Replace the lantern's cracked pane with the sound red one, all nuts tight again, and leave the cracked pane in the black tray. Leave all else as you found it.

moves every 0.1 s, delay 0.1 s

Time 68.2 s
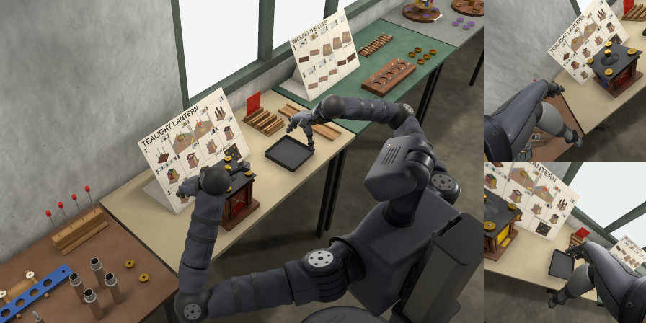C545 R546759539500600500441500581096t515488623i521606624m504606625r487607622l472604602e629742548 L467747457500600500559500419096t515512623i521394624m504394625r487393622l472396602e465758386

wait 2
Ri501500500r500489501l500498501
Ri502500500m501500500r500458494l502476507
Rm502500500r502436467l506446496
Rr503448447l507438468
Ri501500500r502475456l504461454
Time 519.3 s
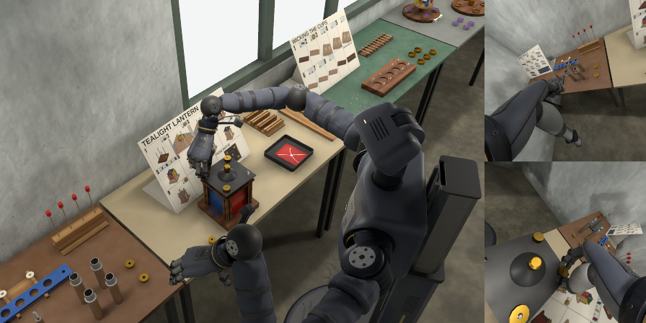C545 R465774516500600501459501409017t515531624i524562626m506564625r490541563l479539557e544735565 L472734391500600500597500474096t515512623i521394624m504394625r487393622l472396602e514746334

R500500501500544501500r500500497l500500498
R500500501500543501500t502510497r500500497l500500498
R500500501500542500500
R500500501500542500500r500501497l500501498
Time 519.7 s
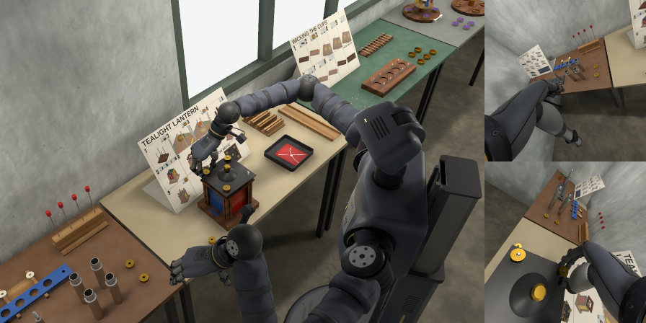C545 R466774516500600501413500451017t515531624i524562626m506564625r490540559l479539554e552729572 L472734390500600500597500474096t515512623i521394624m504394625r487393622l472396602e515745334

R500500501500543500500
R500500501500546500500
R500500501500550500500r499501499l500501499
R499500501500553500500e471489473
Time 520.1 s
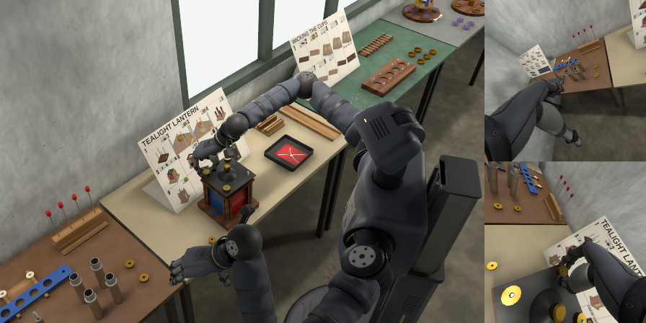C545 R466774515500600500400500506017t516531624i524562626m506564625r491541557l479540552e550725569 L472734390500600500597500474096t515512623i521394624m504394625r487393622l472396602e515745334

R500500501500554500500
R500500501501554500500r500501499l500501499
R500500501501554500500e468496461
R501501501500554499500e472484457
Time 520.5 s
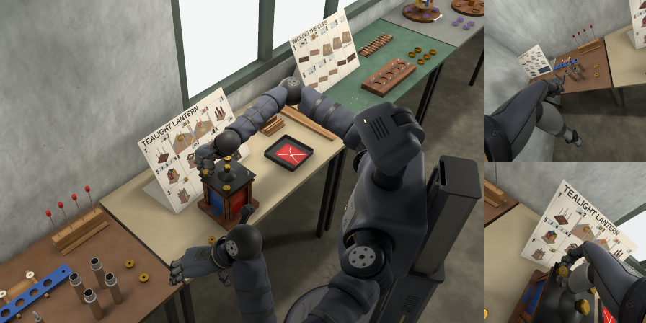C545 R465774515500600500442500581017t516530624i524561626m506563625r490542556l478541551e537722557 L472734390500600500597500474096t515512623i521394624m504394625r487393622l472396602e515745334

R501501501500553499500e477475454
R501500501501553500500e480475451
R501500501501554500500e483489456
R501500501500547500500e486500465
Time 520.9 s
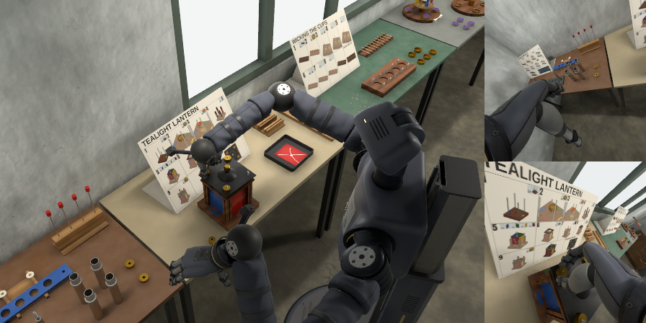C545 R465774515500600500518500598017t516530624i524561626m506563625r490543556l478542551e527713538 L472735390500600500597500474096t515512623i521394624m504394625r487393622l472396602e515745334

R501500501500536500500
R501500501500522500500
R501500501500509500500
hold
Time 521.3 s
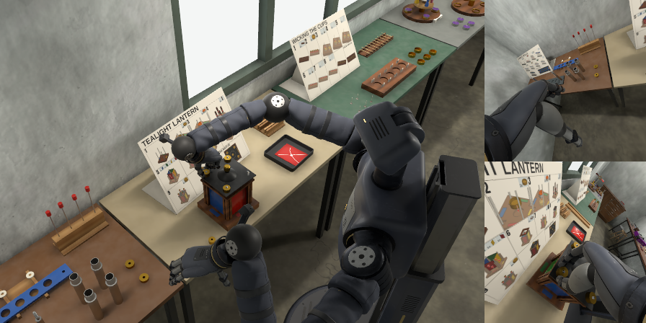C545 R465774515500600501560500580017t516530624i524561625m506563625r490543556l478542551e522715526 L472734390500600500597500474096t515512623i521394624m504394625r487393622l472396602e515745334

hold
R501500501499497500500t501509498i499497499m500498499
R501500501499492500500t500503500i500499500m500499500
R501500501500482500500t500499500i500501500m500501500e505491509
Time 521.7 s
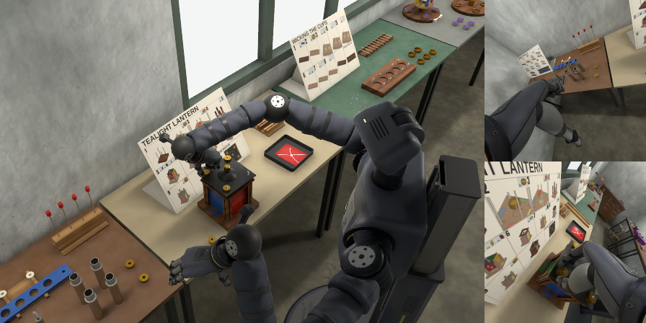C545 R465774515500600500559500581017t516530624i524561626m506563625r490543556l478542551e522715526 L472734390500600500597500474096t515512623i521394624m504394625r487393622l472396602e515745334

R501500501500472500500t500498500i500502500m500503500
R501500500500460500500t499497500i500504500m500504500e514482522
R501500500499450500500m500503500
R501500501499446499500t499499499
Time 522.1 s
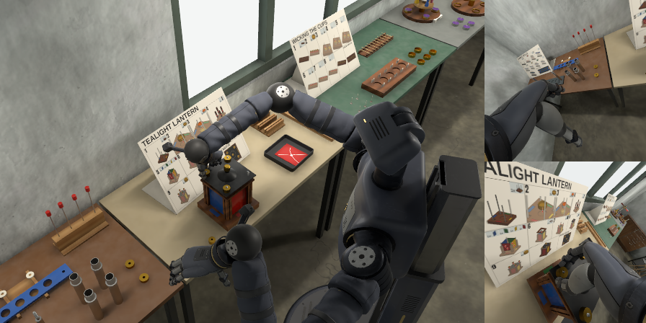C545 R465774516500600501516499599024t516526625i524564626m506566625r490543556l478542551e525710532 L472735390500600500597500474096t515512623i521394624m504394625r487393622l472396602e515745334

R500500500500446500500i500504500r500498502l500499501e524488536
R500500500500447500500i500503500r500498506l501498505
R500500499500447500500t500501500m500501500e529497539
R500500499499447500500
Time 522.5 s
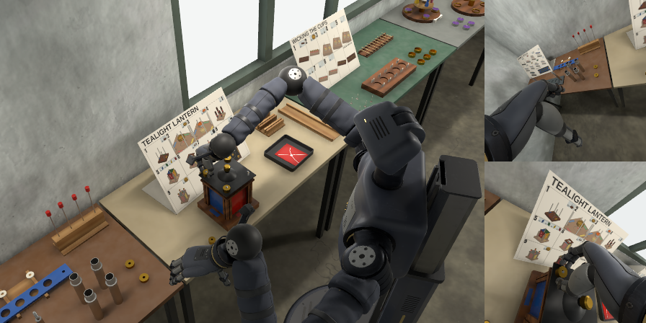C545 R465774516501600501448500586027t515525624i524567626m506567625r490541558l478540552e535705547 L472734391500600500597500474096t515512623i521394624m504394625r487393622l472396602e515745334

R500499500499447500500r500500504l500500502e532507538
R501499501499449500500r500500502l500500502
R500499500499451501500r500500502e525513528
R499500500499455501500r500500502l500500502
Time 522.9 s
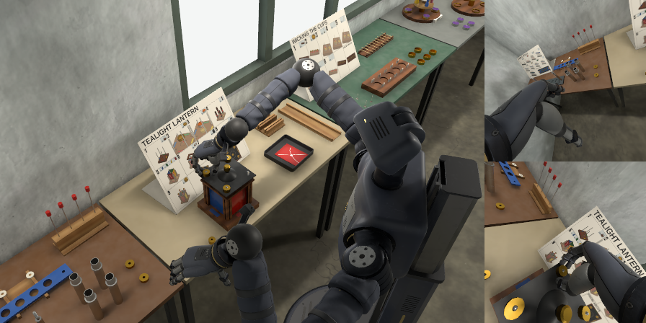C545 R466774516501600501403501524027t515526624i524568626m506568625r490540564l478539556e548708563 L472734391500600500597500474096t515512623i521394624m504394625r487393622l472396602e515745334

R499500501499459500500
R500500501499461500500l500500502
R499499500499462500500r500500501
R499500500499462500500e494537504
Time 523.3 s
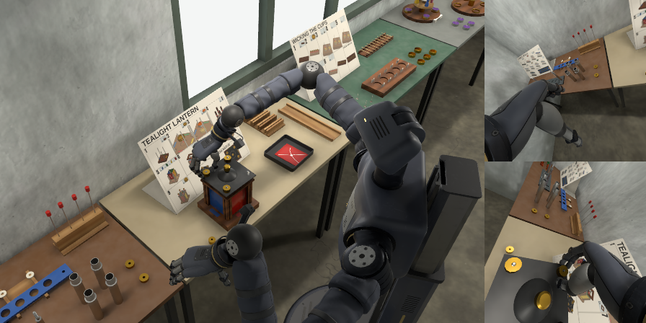C545 R466774516500600501410501456027t515526624i524568626m506568625r490540566l478539559e553715570 L472734391500600500597500474096t515512623i521394624m504394625r487393622l472396602e515745334

R499500500499461500500e487548499
R500501502500456500500e479547490
R500501501500453500500
R500501499500459500500
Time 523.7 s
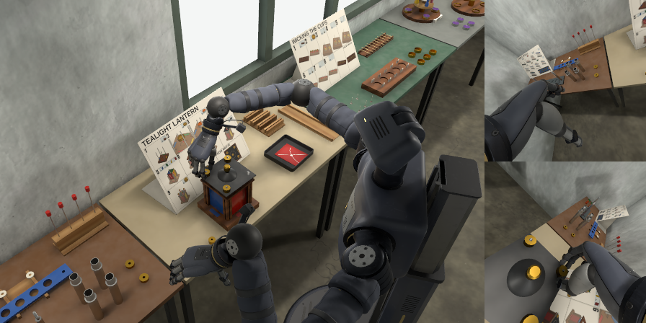C545 R465774516500600501445501416027t515526624i524568626m506568625r490540566l478539559e548732569 L472734391500600500597500474096t515512623i521394624m504394625r487393622l472396602e515745334

R500499499500470500500
R500499500500484500500
hold
hold
